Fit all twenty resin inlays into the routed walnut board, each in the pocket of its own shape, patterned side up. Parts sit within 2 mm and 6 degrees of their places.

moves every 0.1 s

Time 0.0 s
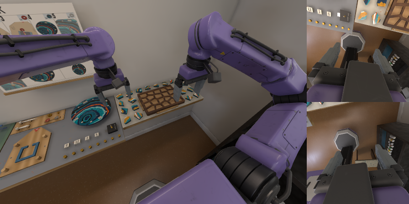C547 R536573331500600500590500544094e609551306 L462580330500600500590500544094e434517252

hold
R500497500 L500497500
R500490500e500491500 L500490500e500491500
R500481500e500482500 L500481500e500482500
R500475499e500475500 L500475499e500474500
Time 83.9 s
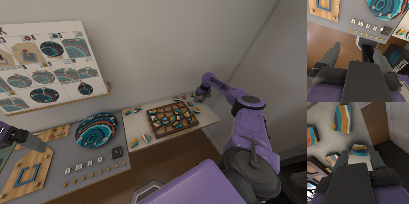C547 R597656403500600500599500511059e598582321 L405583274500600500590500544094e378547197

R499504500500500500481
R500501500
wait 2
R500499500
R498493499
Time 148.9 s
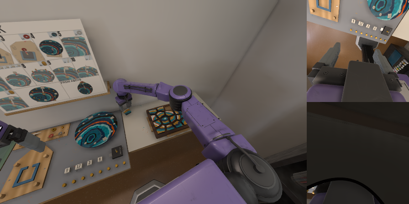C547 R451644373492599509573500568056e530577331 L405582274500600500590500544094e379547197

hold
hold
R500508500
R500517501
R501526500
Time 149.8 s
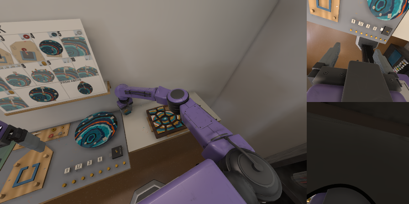C547 R451653373492599509573500568056e529581331 L405582274500600500590500544094e379547197

R501505500500500500481
R500502500
hold
R500500500
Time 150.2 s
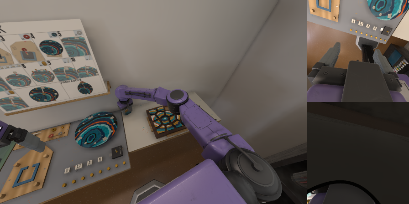C547 R451655373492599509573500568046e528582331 L405582275500600500590500544094e379547197

R501499500
R502493501
R504485501e507495503
R505475501500501500500e509490504
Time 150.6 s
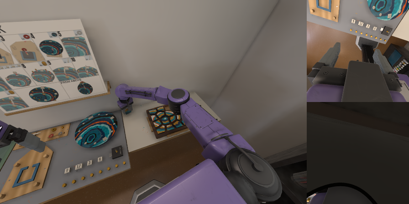C547 R452652373492599509573500568046e529581331 L405582274500600500590500544094e379547197

R507470501e511488505
R516473501500503500500
R529480502500506500500
R549490503499510500500
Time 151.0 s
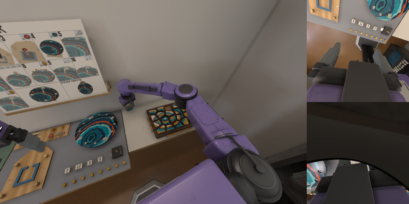C547 R458644374492599510576500565046e537577333 L405582275500600500590500544094e379547197

R566496505499514500500e563490510
R579499506499516500500e573491505
R584500506499517499500e574495499
R586501506499517499500e574495492
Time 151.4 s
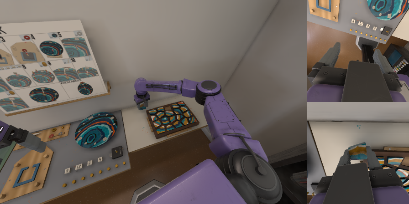C547 R484644376493599511587500549046e559573336 L405582274500600500590500544094e378547197

R585501506499517499500e569497487
R586501506499517499500e567496481
R585502506499517499500e563500477
R578504505499516500500
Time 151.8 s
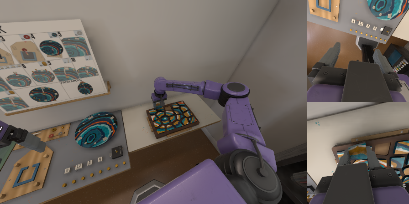C547 R513644378496599512595500531046e583572330 L405582274500600500590500544094e379547197

R568507505500514500500
R549508503500510499500
R530507502500506499500
R513504501
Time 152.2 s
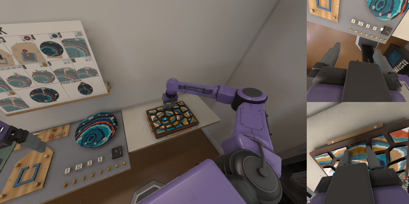C547 R529646379497599512598500520046e595574324 L405583274500600500590500544094e378547197

hold
hold
hold
R500503500
R500507500500499500500
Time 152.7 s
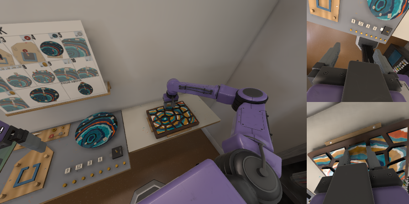C547 R529647380498599512598500520046e596574323 L405583275500600500590500544094e378547197

R500509500
R500509500
R500508500
R500507500
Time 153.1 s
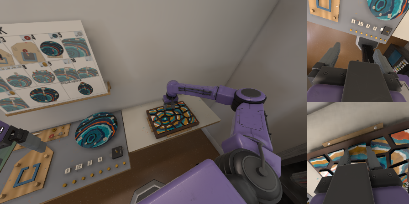C547 R530651380498599512598500521046e596575324 L405583274500600500590500544094e379547197

R500505500
R500504500
R500503500
hold
hold
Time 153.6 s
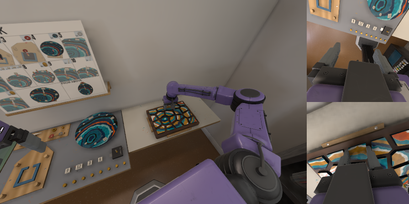C547 R530652380497599512598500521046e595575324 L405583275500600500590500544094e378547197

R500501500500500500510
R500501500500500500504
hold
hold
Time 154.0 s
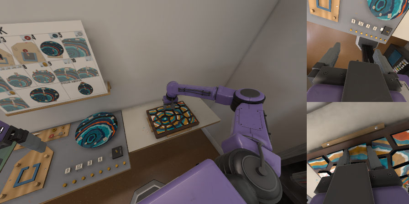C547 R530652380497599512598500521050e595575324 L405583275500600500590500544094e379547197

R500500500
R500493500
R500485500
R499474499
R498469497499501500500e504494497
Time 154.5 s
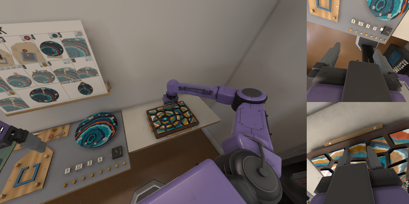C547 R529648380497599512598500521050e596574323 L405583274500600500590500544094e378547197

R493469490498507500500
R487472482496513501530
R477470470494522501500
R470467460493528501500
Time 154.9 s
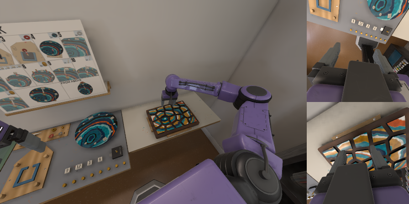C547 R527638376498599510599501512067e596570323 L405582274500600500590500544094e378547197

R467463457493531500500
R469462459493529499500e486481506
R477468471494521499500
R486477481496513500500
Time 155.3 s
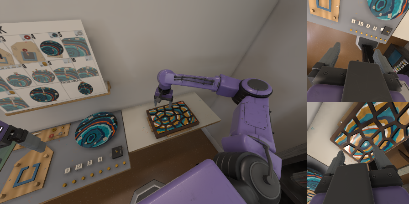C547 R515624361500600502597501474080e592564325 L405582275500600500590500544094e379547197

R494487492498506500500
hold
hold
hold
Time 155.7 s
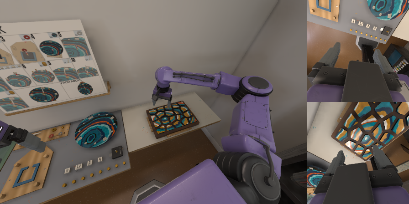C547 R514621359500600500595500469080e591562325 L405582274500600500590500544094e379547197

hold
hold
hold
hold
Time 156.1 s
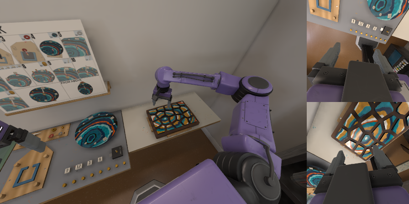C547 R514621359500600500595500469080e591562325 L405582275500600500590500544094e379547197

hold
hold
hold
hold
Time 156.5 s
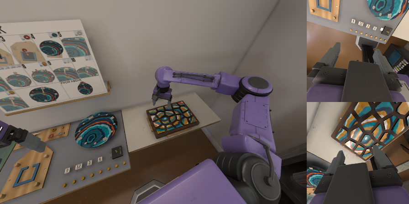C547 R514621359500600500595500469080e591562325 L405582274500600500590500544094e379547197

done
